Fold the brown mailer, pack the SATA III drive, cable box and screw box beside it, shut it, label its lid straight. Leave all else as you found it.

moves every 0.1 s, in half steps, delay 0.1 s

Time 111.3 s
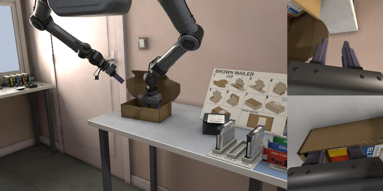C515 R507625609505599509413500549050e549516555 L461586669566571526468495595035e355490644

R493420496
R500412497507494498500e539476488
R508422497513488498500e546470483
R530438495517482497500
R548454496521478495500
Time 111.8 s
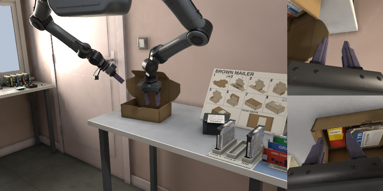C515 R508606609505599516410498543050e557512552 L461586669566571526468495595035e355490644

R561466494522476494500
R565474493522476494484
R565478493524476495500
R564478494524474495500e550446439
R564476494524474495500e541448442
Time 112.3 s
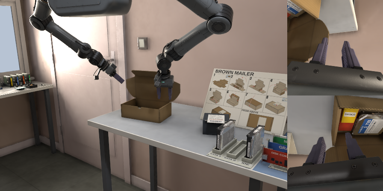C515 R527597607504592540402496518035e577496533 L461586669566571526468495595035e355490644

R565476496524476495500
R565476496524476495500
R562474501524476495500
R557474518524476495500
R550474537524476495500
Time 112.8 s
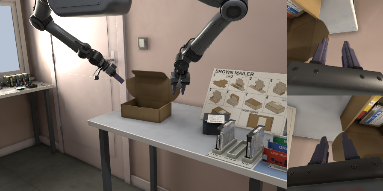C515 R544590607496580560400500494034e583485518 L461586669566571526468495595035e355490644

R541476553524476495500
R532480556521476495500e503492514
R516486535513486495500
R506494511504496498500
hold
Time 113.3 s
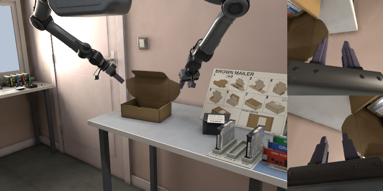C515 R551585618489571570403505478034e584484520 L461586669566571526468495595035e355490644

hold
R490524485 L496504469503508508535
R479546467 L492510439506516520500
R475556460 L489514431508520524500
R477554467 L494514436509522525500
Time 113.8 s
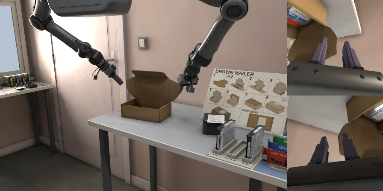C515 R548592613488571569403505478034e583486519 L460587661561576523477489597045e355490644

R475554474 L501516441511522527500
R474558478e481536515 L509520442509522525500
R471560487e476540522 L516524446508524527500
R470558496e472544523 L524526451509524528500
R470560499e468546522 L529526455511522527500
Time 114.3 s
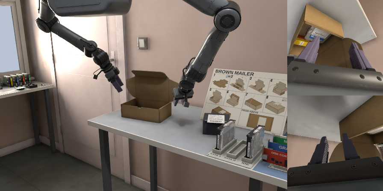C515 R541608607488571570403505478034e577497522 L462593645545587519503478597070e362493646

R470560499e465546522 L530526454509522525500
R469560501e462546522 L530528454508522527500e585528509
R470554502e461542521 L530528457508522527500e591530504
R479532502 L530528460509522525500e592532494
R487510502 L527534460509522525500
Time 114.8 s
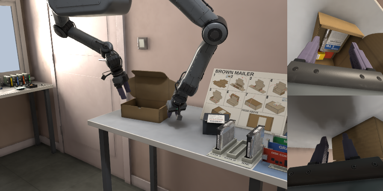C515 R533624608488571570403505478034e567509528 L470600632526595519530473592070e384501649

R493500504 L526546467508520524500
R493500504 L523558475508516521500
R492500506 L515576487505510513500
R493500504 L511586494
L504566501
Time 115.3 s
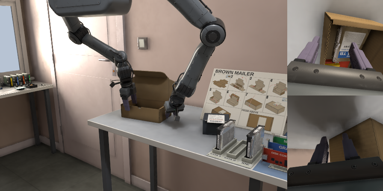C515 R531624609488571570403505478034e566511529 L477617625512597522548475584070e406511642

L503540503e517508488
R499500501 L502526504e514502494
L501518501
L503510497
L507506493
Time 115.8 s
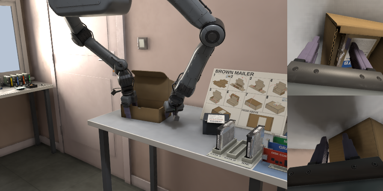C515 R530624609488571570403505478034e565511529 L477626626513597523547474584070e410513638

L510506490
L510506490
hold
hold
hold
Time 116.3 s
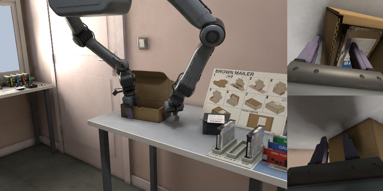C515 R530624609488571570403505478034e565511529 L480626625513596524547473584070e412514637

L491464497
R501498499 L483422498497500500500
R514486494 L482408507497494494500
R531472488 L483416512494488486500e440468534
R535464489 L481432520491482480500e429464534
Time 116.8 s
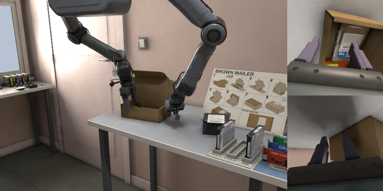C515 R532622608488571570403505478034e567510528 L476611625516596522544473586070e404511642

R527456498 L474448533490478476500
R520454502 L467462543489476473500
R520454502 L467468546491476472465
R521452504 L469470547491478472500
R521452504e524462490 L469470547491478472500
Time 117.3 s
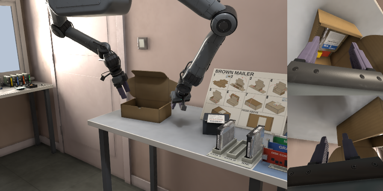C515 R539609608488571570403505478034e575501523 L469598635534592519518474595070e381501648

R520452508 L469470550491476472500
R519454512 L469472550489476473500
R519456515 L472474553491478475500
R520456519 L479474557492478473500
R519458524 L487478563491476472500
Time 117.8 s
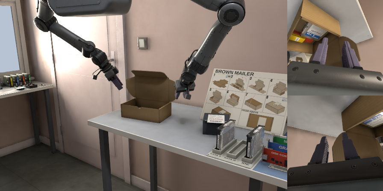C515 R545596610488571569403505478034e580491520 L460590650552583520491482598035e360492646

R520460528 L497482567489476473500e480488495
R518460531 L507484571491480475500e494494500
R518464528 L513486568494482478500e501500501
R509478517 L508494541495488487500
hold
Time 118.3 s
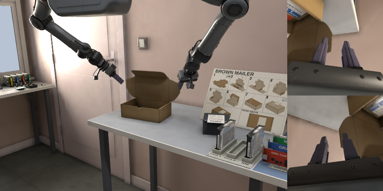C515 R550585618488571570403505478034e584485520 L461586668566571526468495595035e355490644

R500500500 L500500500
hold
R496500504 L506500497
R469502518506500497500 L531500482506500497500
R446502531510502496500e487528531 L554500469510498496500
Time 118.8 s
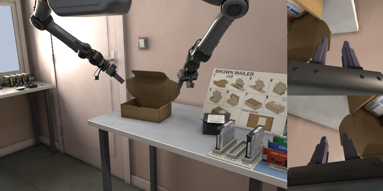C515 R549585619489570570403506478034e583485520 L462586668566570526468495595035e356490644

R451500528506512497500e487528531 L549502472506488497500
R472498520503522500500e486526520 L531500485501478499500
R482500505501530501500e486526509 L512500487499470499500
R476500493500532503500 L505500477497468497500
R473502488500524503500 L504502470497476497500
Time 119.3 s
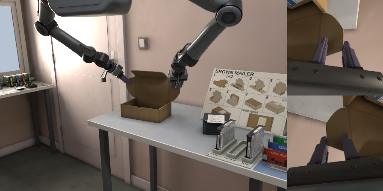C515 R541586623505568573400509498036e580492526 L470586663560568542450492586036e361498643

R470502485500514506500 L503502467496486499500
R466504484499504504500 L503504462
R463506484499498504500 L505504457497502500500
R461508482497498503500 L505508455496504502500
R460508481497498503500 L507508455
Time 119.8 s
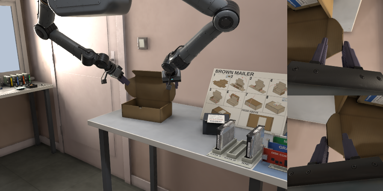C515 R534586618511569572401507509035e577497525 L469586655555569547441493580036e362503639

R456508483497498503500 L507510452496502502500
R456510485497498503480e489514512 L513510452496502502479e515514495
R459508497e488516519 L520510461e521516498
R466506506 L525506477e523516497
R479504508 L517504485
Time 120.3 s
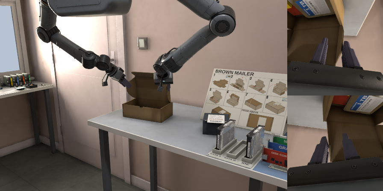C515 R522588616509570570400505508035e574502528 L473588643555571545441495581025e366508637

hold
R499502499
R499502499500500500494 L500500500500500500494
hold
R499500501499498501497 L501500499499502499497
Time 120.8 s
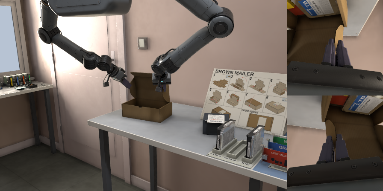C515 R521588616510570570401505508010e573502528 L474589642555571545441494581008e367508637

R499500501
L504500496500502500500
hold
R496500502500498500500
hold
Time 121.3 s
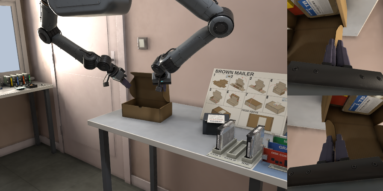C515 R521588616510571570400505508009e573502528 L473589643555571545441495580007e367508637

L506500497500504500505
hold
hold
R500500500500500500500 L500500500500500500500
L500500500500500500505
L500500500500502500497
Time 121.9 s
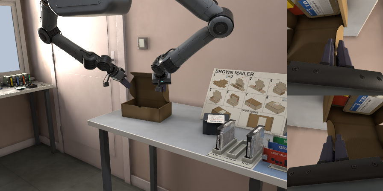C515 R522588615511571570401505510008e573502528 L473589643554571545440495580012e367508636

hold
hold
R497500503 L499500501
R496500504500496500500 L497500503500502500500
R494500506 L496500504500504500500
